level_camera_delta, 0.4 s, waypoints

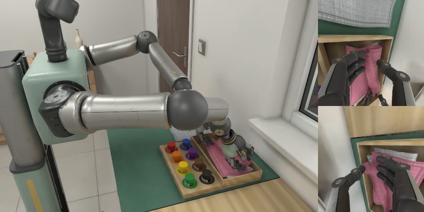R 327 662 778, 52 84 15, -81 54 -22, 26, tips 0 -23 145, 23 21 147, 0 21 146, -23 21 147. L 236 660 950, 54 83 15, 80 -56 22, 26, tips 0 22 145, 23 -20 147, 0 -21 147, -23 -20 147. Base. Camera 721, -1 46 89, 100 2 0

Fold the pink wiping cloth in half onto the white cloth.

R495497499500500499502t500498500i500502500m500502500r500502500 L496498499500501501502t500501501i500498500m500499500r500498500 B500500500
